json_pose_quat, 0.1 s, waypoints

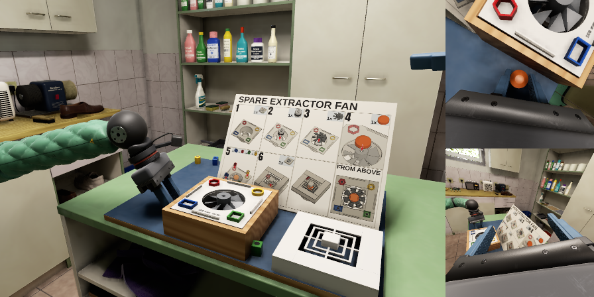R 692 -210 1266, 35 93 -7, 88 -30 37, 110. L 558 241 915, 21 -43 -88, -90 -44 0, 36. Camera 134 -225 1263, 76 57 -32, 60 -80 -2
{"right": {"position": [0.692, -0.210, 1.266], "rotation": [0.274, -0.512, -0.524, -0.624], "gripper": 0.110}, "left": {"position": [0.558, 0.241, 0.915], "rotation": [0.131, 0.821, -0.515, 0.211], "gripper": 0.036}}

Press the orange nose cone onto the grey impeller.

{"right": {"rotation": [0.274, -0.512, -0.523, -0.624]}, "left": {"position": [0.559, 0.241, 0.915], "rotation": [0.134, 0.821, -0.514, 0.210], "gripper": 0.000}}
